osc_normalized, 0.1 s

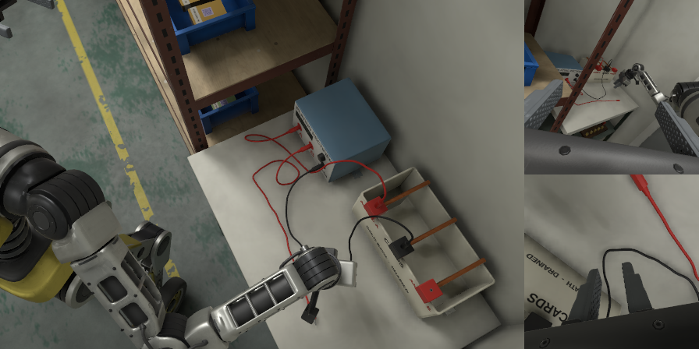R 204 -660 102, 24 -21 -95, -29 92 -27, 26. L 330 85 395, 8 -99 -7, -94 -9 32, 110. Base. Camera 5 -599 1027, 34 18 -92, 45 -89 -1

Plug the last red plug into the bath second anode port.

[-0.036, 0.038, -0.020, -0.024, 0.096, 0.043, 0.53, 0.000, 0.000, 0.000, 0.000, 0.000, 0.000, -1.00, 0.000, 0.000, 0.000]
